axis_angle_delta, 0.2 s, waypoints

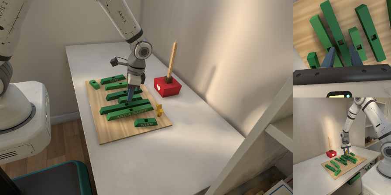R 497 -10 80, -14 5 -99, 34 94 0, 35. Base. Camera 276 -553 529, 39 69 -61, 90 -43 9

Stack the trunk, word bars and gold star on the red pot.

position: -4.5 -0.1 0.0; rotation: -0.13 -0.45 0.88 11.5
base: 0.0 0.0 0.0
